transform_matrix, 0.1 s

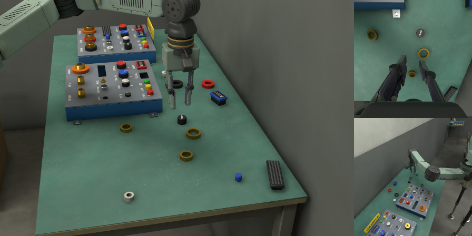R 724 -151 118, -1 -1 -100, 95 -31 0, 30. Base. Camera 220 -1000 664, 43 74 -52, 87 -50 1
matrix: 0.306 0.952 -0.006 0.724 0.952 -0.306 -0.005 -0.151 -0.007 -0.004 -1.000 0.118; gripper: 0.030
base: 0.000 0.000 0.000

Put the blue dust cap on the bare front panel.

matrix: 0.307 0.952 -0.001 0.732 0.952 -0.307 -0.009 -0.202 -0.008 0.002 -1.000 0.110
